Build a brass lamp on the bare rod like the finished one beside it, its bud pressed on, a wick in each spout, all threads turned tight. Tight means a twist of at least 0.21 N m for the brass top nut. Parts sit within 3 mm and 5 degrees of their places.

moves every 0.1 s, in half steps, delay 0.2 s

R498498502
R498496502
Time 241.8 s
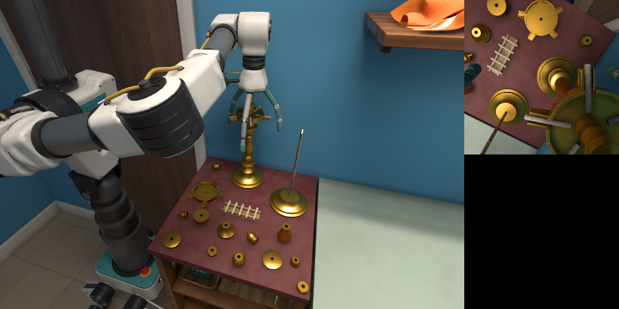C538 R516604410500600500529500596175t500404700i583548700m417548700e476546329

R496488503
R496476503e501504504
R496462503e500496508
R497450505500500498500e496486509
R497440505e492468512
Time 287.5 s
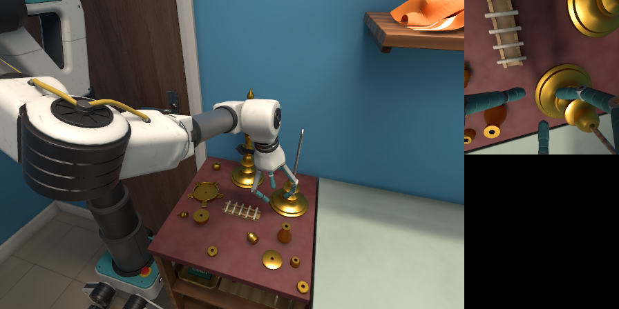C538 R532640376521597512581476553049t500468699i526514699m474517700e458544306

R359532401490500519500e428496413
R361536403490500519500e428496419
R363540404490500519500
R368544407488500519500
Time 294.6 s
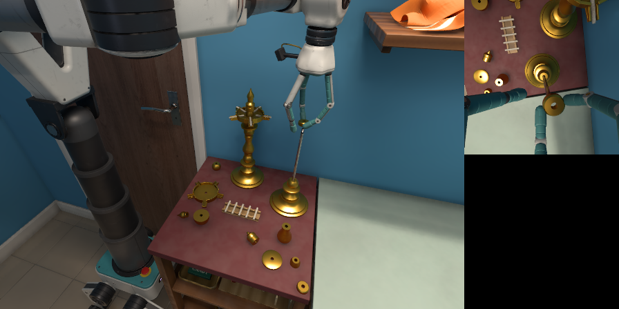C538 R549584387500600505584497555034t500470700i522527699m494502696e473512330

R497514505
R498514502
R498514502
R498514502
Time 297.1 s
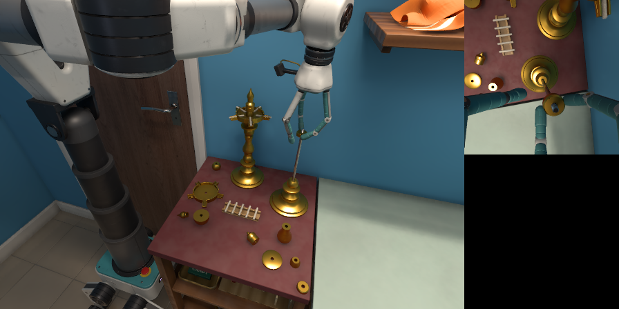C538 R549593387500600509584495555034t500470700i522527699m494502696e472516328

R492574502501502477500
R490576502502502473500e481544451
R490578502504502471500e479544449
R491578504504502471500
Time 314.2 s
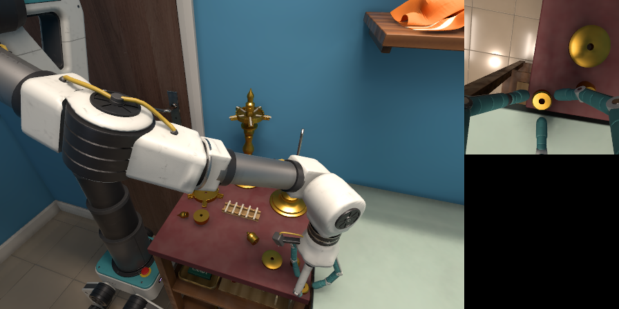C538 R546657319499600500561500579039t500475699i523513699m478513699e462546317

hold
R496498501
hold
hold
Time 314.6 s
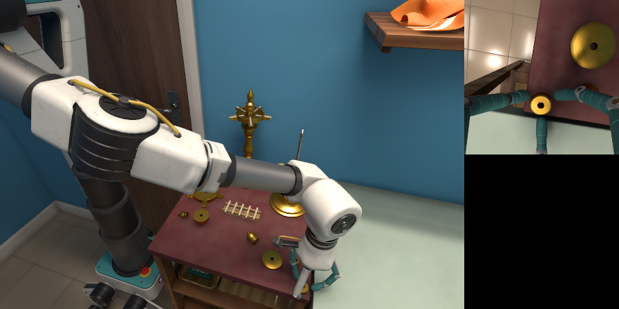C538 R546660319500600500561500579039t500475699i523513699m478513699e462548319

Rt500502500i498499500m502499500
Rt500504500i496498500m503498500
hold
Rt500504500i496498500m503498500
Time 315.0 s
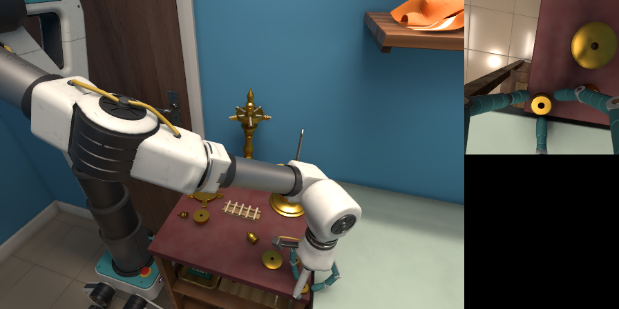C538 R546660319500600500561500579037t500476699i522513699m479512699e462548319

Rt500504500i496498500m503498500
Ri496498500m503498500
Rt500499500i500499500m503498500
Rt500503499i495496498m505497499
Rt500510497i487492495m512493496
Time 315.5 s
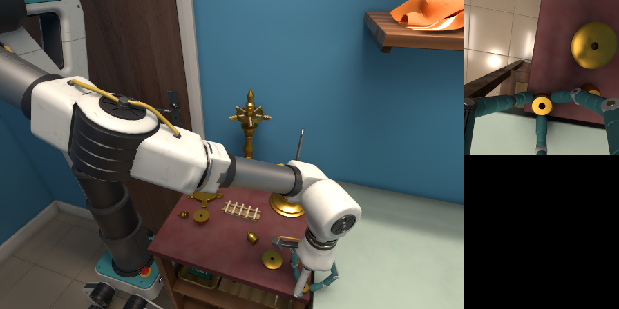C538 R546660319500600500561500579028t500480699i517510700m482510699e462548319

Rt500515495i481490493m516491494
R496492503m516491494
R496474509m517490494
R495450517i483489493m517489493
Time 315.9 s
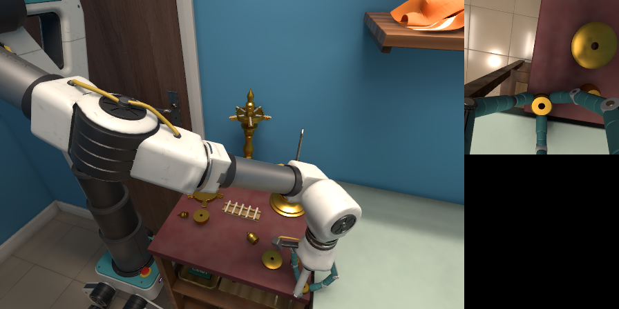C538 R546661319500600500561500579025t500482698i516510699m483510699e462548319

R495416542m518489493
R494388567500500498500t500513496i482489493e497432439
R492368590498500498500t500514496e502422451
R489360602498500498500i480488492m519488492e509418465
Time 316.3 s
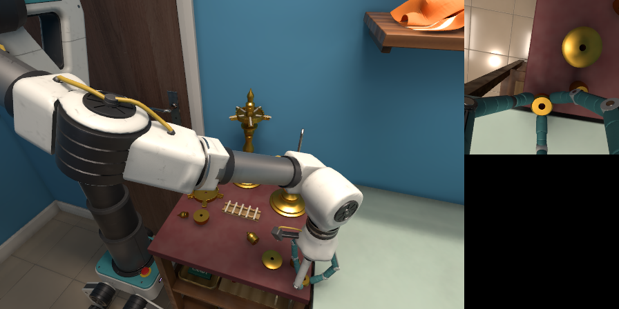C538 R546653322500600500561500579024t500482698i516509699m484510699e461545314

R486360609498500498500
R487360611498500498500
R488362609
R489366604500500498500
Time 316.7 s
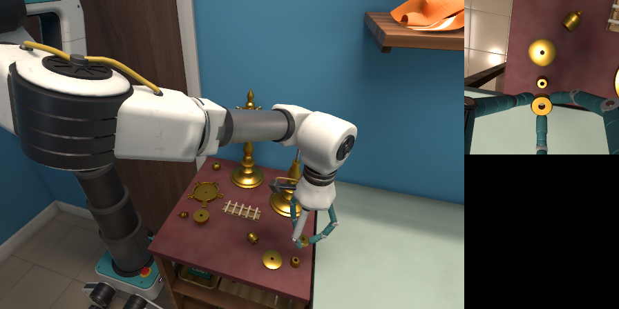C538 R545632337502600498561500579024t500482698i516509699m484510699e462533306

R492372600e524436526
R494378597e525436533
R497376603
R501376610
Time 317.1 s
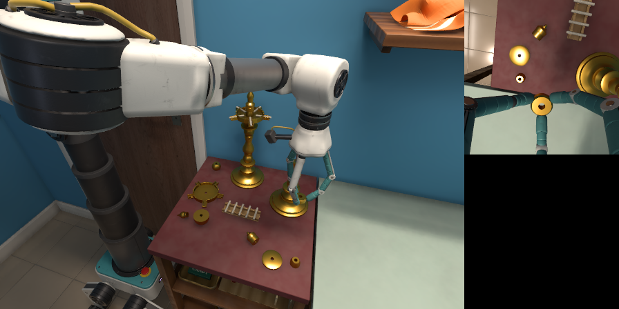C538 R544612353503600498561500579024t500482698i516509699m484510699e464523307

R509378621500500502500
R519388627503500504500
R524412624
R525438611503500504500e529474610
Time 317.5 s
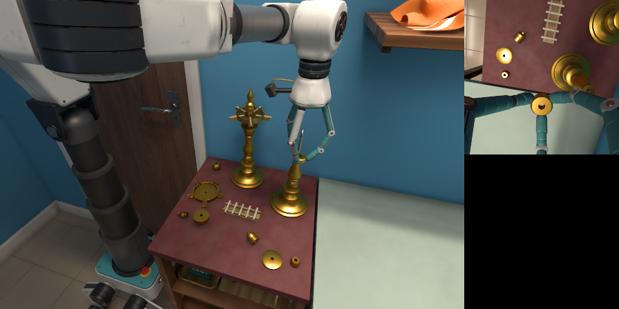C538 R545593370503600498561500579024t500482698i516509699m484510699e468513315

R523464589e523482597
R518482568502500502500
R511494543
hold
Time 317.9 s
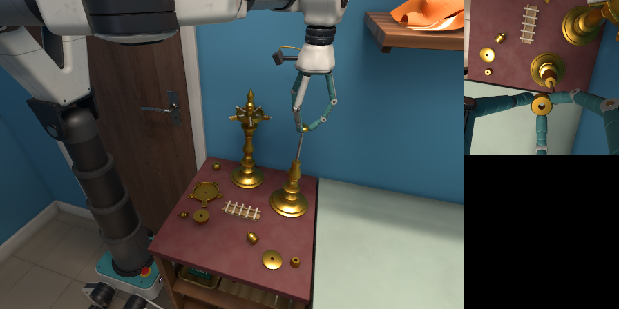C538 R549584387501600499561500579024t500482698i516509699m484510699e473508332

hold
Rm519487492
hold
hold
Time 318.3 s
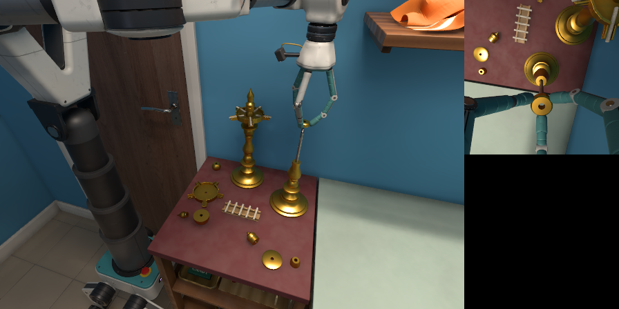C538 R550583390500600500561500579024t500482698i516509699m484510699e474508337

hold
hold
R498500502
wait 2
R498498502
hold
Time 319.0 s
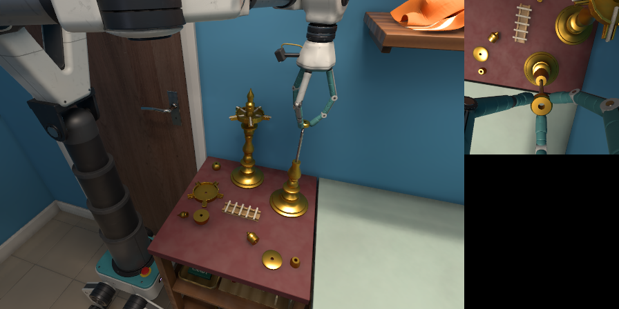C538 R550584390501600500561500579024t500482698i515509699m483509699e474508337

hold
R496500503i481489493
R496504503499500496500
R496510503
R496512503499500496500
R496514503
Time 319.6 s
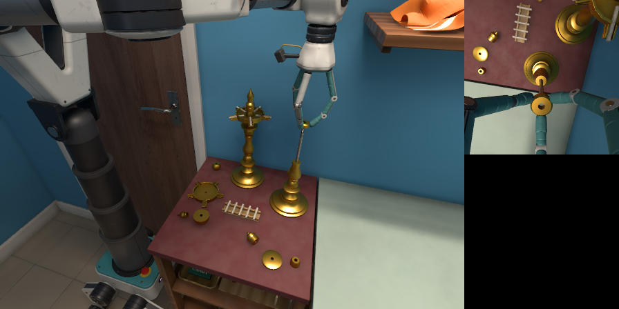C538 R550584390501600500561499579024t500482698i515509699m483509699e474508337

R497514505
R498514502
R498514502
R498512502
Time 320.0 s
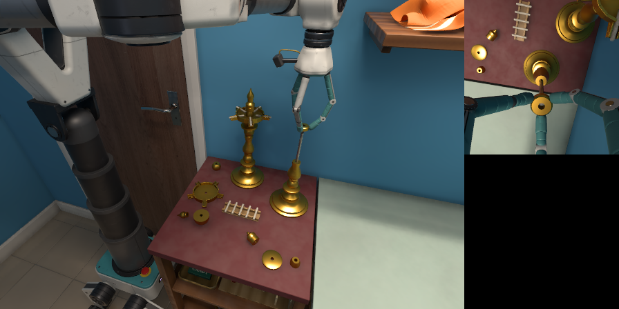C538 R550587390503600500561499579024t500482698i515509699m483509699e474509336

hold
R498504502
R498504502
hold
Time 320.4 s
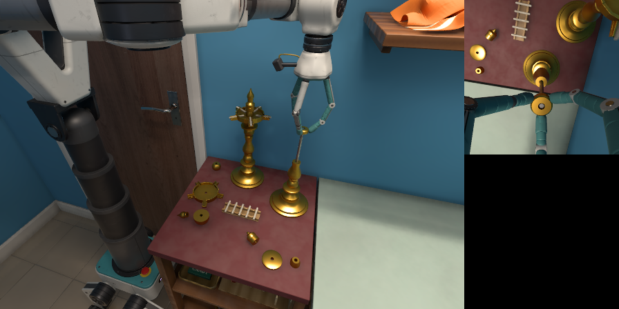C538 R550589390502600500561499579024t500482698i515509699m483509699e474510336

R496504503i482488493m520487491
hold
R496504503
R498504502
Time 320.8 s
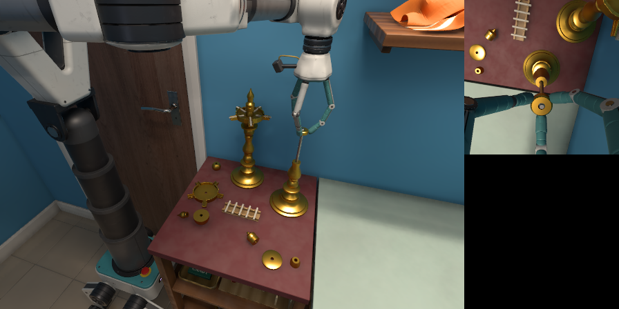C538 R550590390502600500561499579024t500481698i516509699m484509699e474511336

R498504502
hold
hold
hold
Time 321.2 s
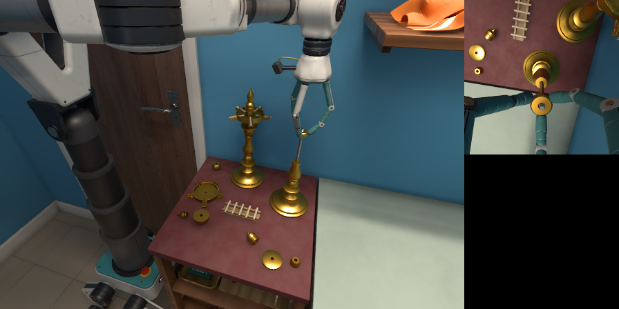C538 R550591390502600500561499579024t500481699i516509699m484509699e474511336

R498518502
R498540502e500520508
R498566502e501532514
R498582502
R496592503
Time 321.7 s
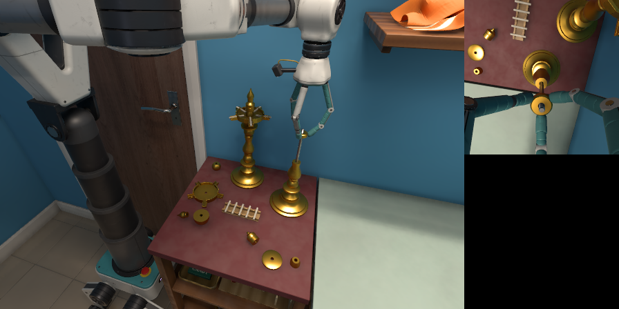C538 R550593390502600500561499579024t500481699i516509699m484509699e474513336

R496594503500500498500
R496580503
R496562503
R499536504
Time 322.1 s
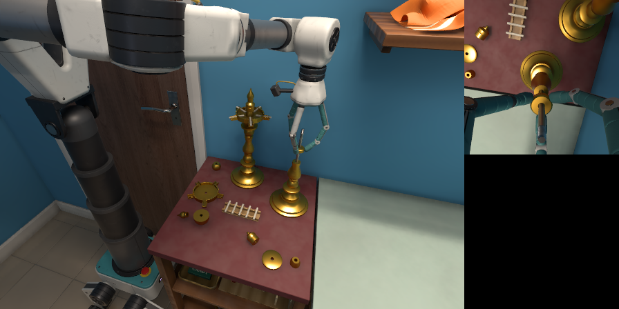C538 R550606390502600500561499579024t500481699i516509699m484509699e474520338

hold
R498504502
hold
hold
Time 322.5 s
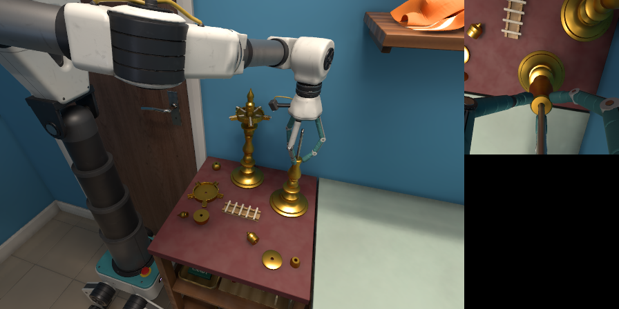C538 R550615390503600500561498579024t500481699i516509699m484509699e473524339

Rt500507498i490495497m510493496
R496496501t500499500i500499500m500500501
R489482494i501500500m499500500
R479466486500498500500t500498500i502501500m499501500e501474465
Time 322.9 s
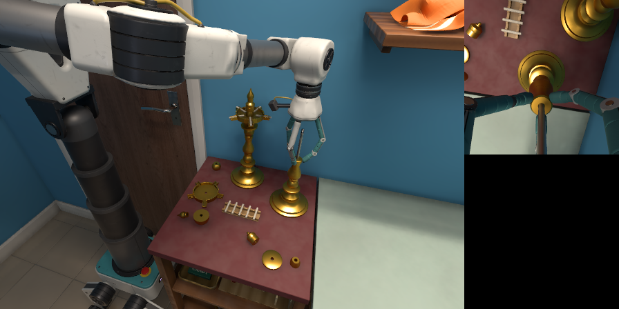C538 R550615390503600500561498579025t500481699i516509699m483509699e473525339

R459446478t500498500i502501500m499501499e494462434
R435432471500496500500t500497500i502501500m499501499
R400432472500496502500t500493500i507504500m494504500
R372438474500494502500
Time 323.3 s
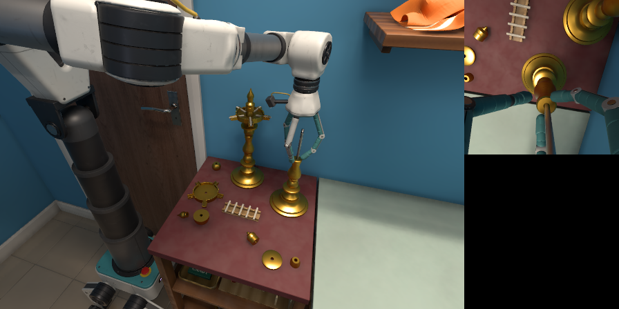C538 R547610388503600500560498580030t500478699i518510699m482510699e473521334

R348462485500494502500t500495501i505503500m495503501e465474391
R336488496498492502500e464484405
R335522512498492502500
R342550525500492502500
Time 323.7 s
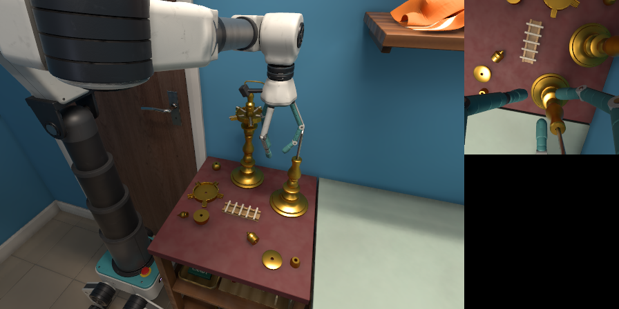C538 R528601384504600500558498582044t500471699i525514699m476514699e468515316

R353576539500492502500
R366592553
R380602570500494502500
R396606587500492502500e511574551
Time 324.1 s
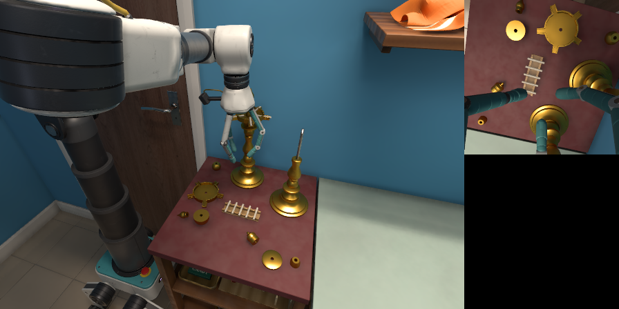C538 R504609387503600500554498584045t500471700i525514699m475514700e464518306

R414604606500492502500e518572576
R431602621500492502500
R453596635500492502500
R469590644500492502500
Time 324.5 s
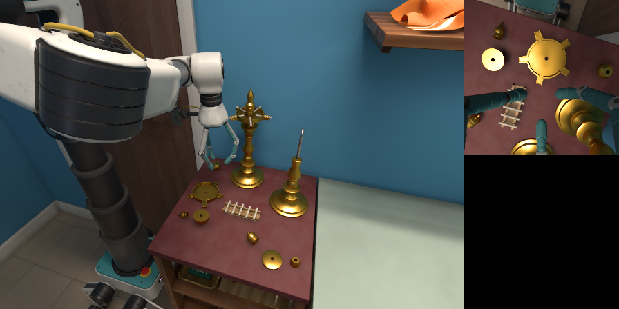C538 R488626400502600500551499586045t500471700i525514699m475514700e465529313

R484584646500494502500
R496580644500494502500
R504574618
R508562588500496502500
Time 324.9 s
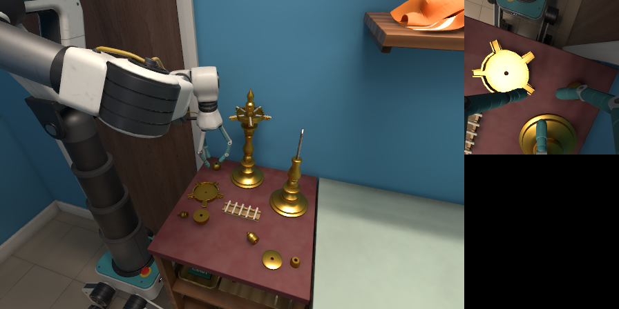C538 R484640422501600500548500588045t500471700i525514699m475514700e468541333

R509542551
R503522526502498500500
hold
hold
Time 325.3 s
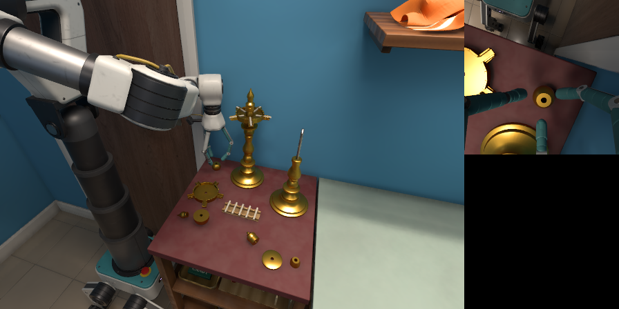C538 R485650435499600499546501589045t500471700i525514699m475514700e467548350

hold
hold
hold
R500498500
hold
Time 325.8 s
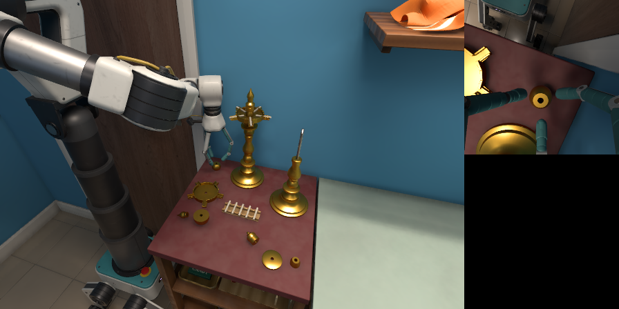C538 R485650436500600500546500589045t500471700i525514699m475514700e467549351

hold
R502514498e499502504
R502530498e496510509
R500544498
R498546500
R498534502
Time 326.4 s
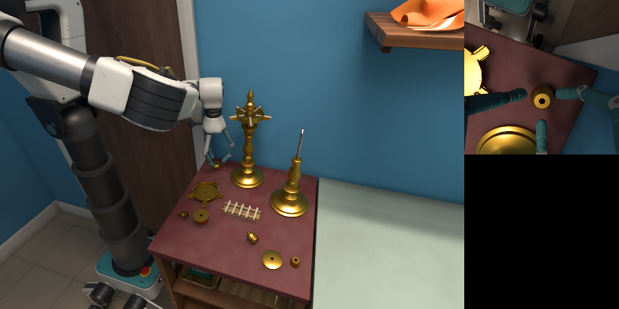C538 R485653435500600500546500589045t500471700i525514699m475514700e466549351

hold
hold
hold
hold
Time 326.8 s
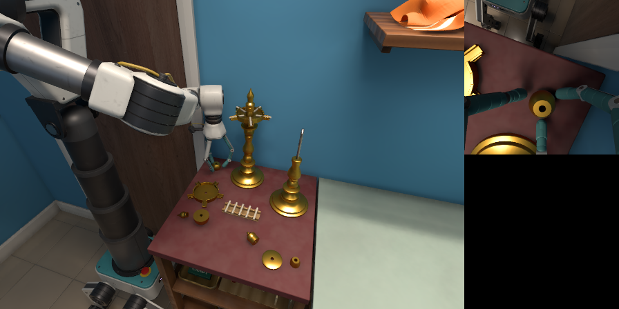C538 R485658436500600500546500589045t500471700i525514699m475514700e465552352

Rt500503500i498499500m503498500
Rt500505500i496498500m504497500
Rt500505500i496498500m504497500
Rt500505500i496498500m504498500
Rt500505500i496498500m505498500
